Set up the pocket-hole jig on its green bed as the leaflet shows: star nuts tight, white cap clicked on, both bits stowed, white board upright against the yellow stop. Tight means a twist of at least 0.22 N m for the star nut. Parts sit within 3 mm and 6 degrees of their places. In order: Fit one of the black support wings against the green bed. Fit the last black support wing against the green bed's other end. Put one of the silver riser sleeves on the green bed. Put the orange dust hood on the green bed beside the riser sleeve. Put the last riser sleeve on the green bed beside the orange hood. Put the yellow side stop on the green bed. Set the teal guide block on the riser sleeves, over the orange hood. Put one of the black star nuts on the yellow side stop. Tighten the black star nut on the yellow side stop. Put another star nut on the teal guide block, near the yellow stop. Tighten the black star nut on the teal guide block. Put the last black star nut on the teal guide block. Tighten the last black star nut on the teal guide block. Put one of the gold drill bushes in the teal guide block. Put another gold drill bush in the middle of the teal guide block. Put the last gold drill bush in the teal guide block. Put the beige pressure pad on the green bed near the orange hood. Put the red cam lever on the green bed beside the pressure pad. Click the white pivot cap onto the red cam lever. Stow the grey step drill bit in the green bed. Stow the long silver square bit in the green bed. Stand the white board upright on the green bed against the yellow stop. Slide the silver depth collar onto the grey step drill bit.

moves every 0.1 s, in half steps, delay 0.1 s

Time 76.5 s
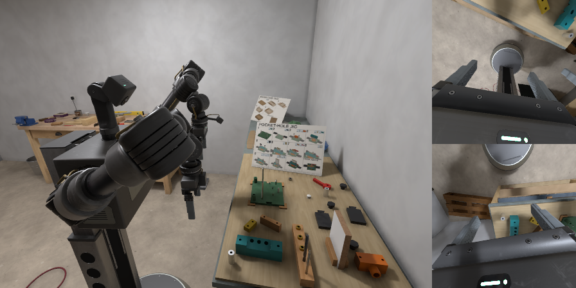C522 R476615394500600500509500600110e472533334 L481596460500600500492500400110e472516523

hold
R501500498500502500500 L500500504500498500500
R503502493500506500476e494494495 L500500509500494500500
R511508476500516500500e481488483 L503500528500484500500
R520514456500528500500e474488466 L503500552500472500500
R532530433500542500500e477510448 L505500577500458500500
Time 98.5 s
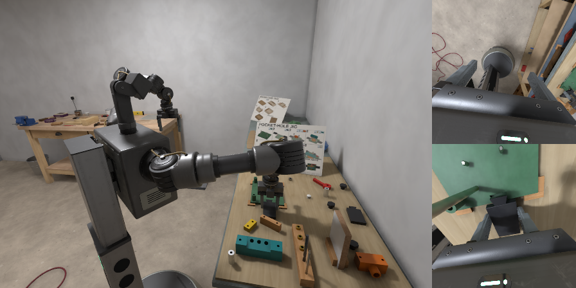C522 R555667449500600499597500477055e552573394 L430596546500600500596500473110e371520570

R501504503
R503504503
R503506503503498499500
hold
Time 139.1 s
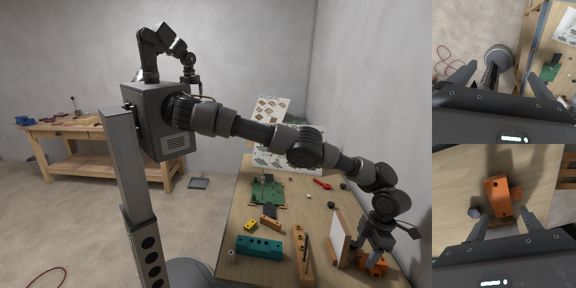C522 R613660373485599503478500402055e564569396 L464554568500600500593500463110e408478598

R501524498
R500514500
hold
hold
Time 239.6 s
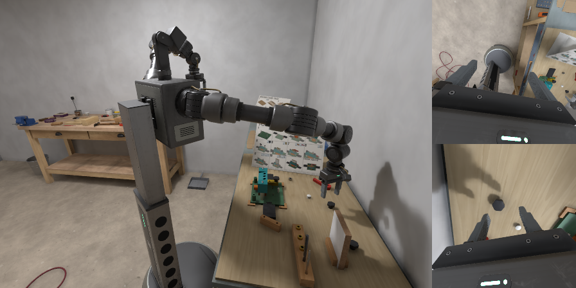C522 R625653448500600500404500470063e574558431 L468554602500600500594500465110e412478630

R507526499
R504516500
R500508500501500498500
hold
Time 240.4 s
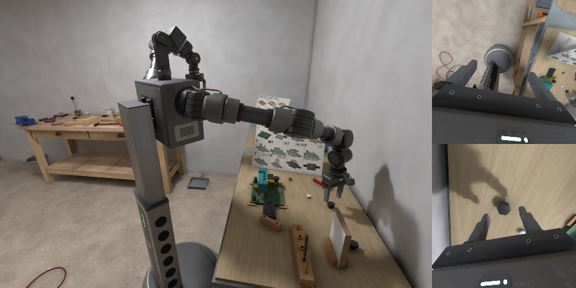C522 R627658448500600500405500467063e574560434 L468554601500600500594500465110e412478630

R500504500500492500500
R500510500500486500500
R500524500500482500500
R500534500500486500482
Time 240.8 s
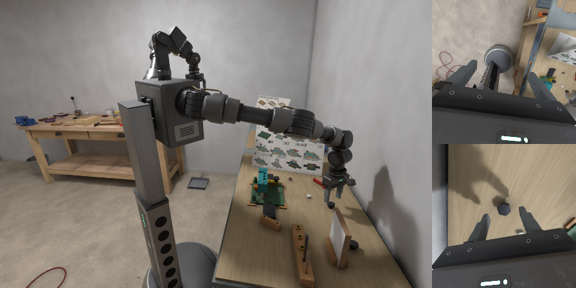C522 R627660448500600500408500461063e574561435 L468554601500600500594500465110e412478630

R500538500
R500532500500496500500
R500522500
R498512499
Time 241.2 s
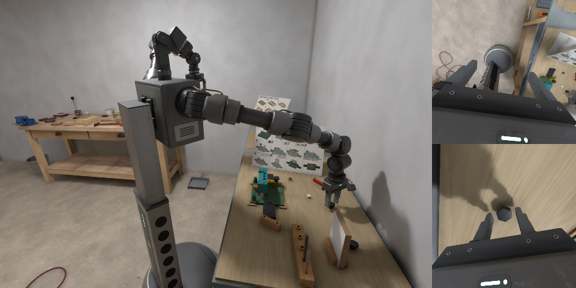C522 R627666448500600500410500457045e574566439 L469554602500600500594500465110e412478630

hold
R500500500
hold
R502500501500500500460
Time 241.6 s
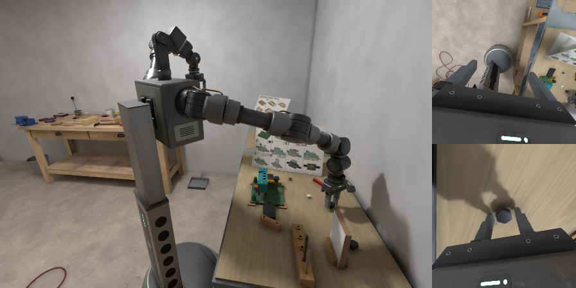C522 R627666448500600500410500457045e573566439 L468554601500600500594500465110e412478630

R500500500500500500460
R500500500500500500460
R500500500500500500466
hold
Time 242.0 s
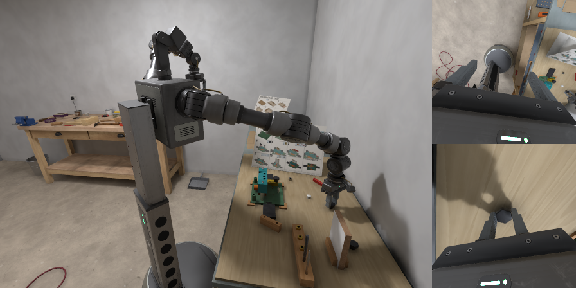C522 R627667448500600500410500457032e573567439 L468554601500600500594500465110e412478630

hold
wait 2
R498490499
R495478502500496500500
R488448508500486500500e505448456
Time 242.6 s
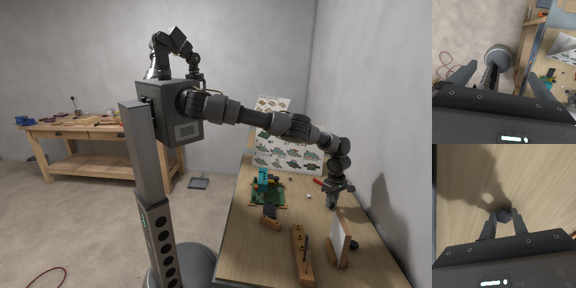C522 R627666448500600500410500457032e574565438 L469554602500600500594500465110e412478630

R476422520500472500500
R460398530500454500500
R444390541499438502500
R434388549499426502500
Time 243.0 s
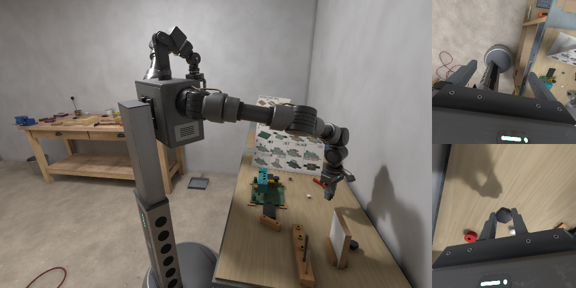C522 R622651452501600500421500439032e573551425 L469554601500600500594500465110e412478630

R430394552501422503500
R430416554501420503500
R428442553499418502500e496460489 Le500500500
R427472555499418502500e500472504
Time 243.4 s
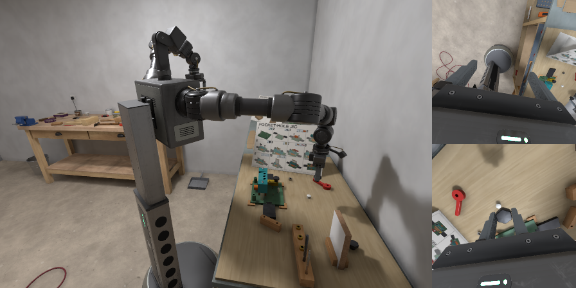C522 R609633462501600500460500408032e572541419 L468554601500600500594500465110e412478630

R430488554499418502500
R429498555499418502500
R430500554501418503500
R429500555501418503500
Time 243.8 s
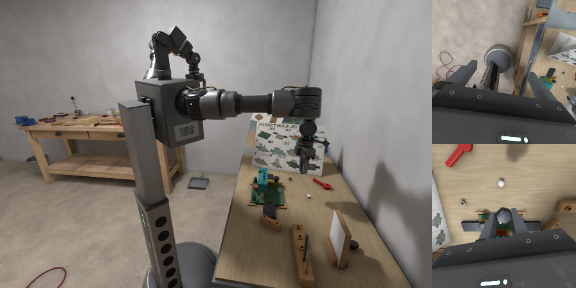C522 R594630473500600499519499402032e572538422 L468554601500600500594500465110e412478631

R430500554501420503500
R430500554500420500500
R430500554500420500500
R430500554500420500500e513492550
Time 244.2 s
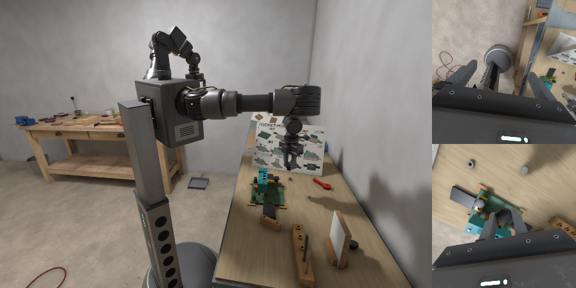C522 R581630483500600500567500425032e574538428 L468554601500600500594500465110e412478631

R430500554499420502500e514490557
R430500552501422503500e511492558
R433500551501424503500
R441500543502434501500
